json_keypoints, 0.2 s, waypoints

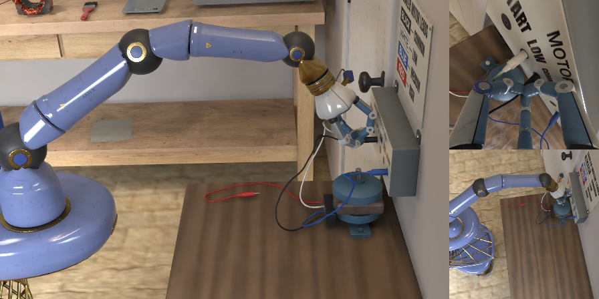R 799 42 184, 56 -8 -83, 37 -86 34, 0, tips 0 -8 133, 5 3 128, -7 7 134. Base. Camera 592 -1232 885, -6 87 -49, 100 4 -6
{"arm": {"points": [731.7, 52.0, 282.8, 794.8, 51.0, 180.3, 802.3, 33.5, 187.1], "thumb": [0.0, -8.2, 132.6], "index": [5.5, 3.0, 128.1], "middle": [-6.9, 7.1, 133.6]}, "base": [0.0, 0.0, 0.000]}

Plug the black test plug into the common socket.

{"arm": {"points": [735.2, 51.6, 281.3, 797.5, 53.9, 177.8, 807.9, 29.9, 187.3], "thumb": [0.0, 5.2, 120.6], "index": [-6.0, -3.5, 117.6], "middle": [11.6, -6.9, 113.6]}, "base": [0.1, 0.0, 0.000]}
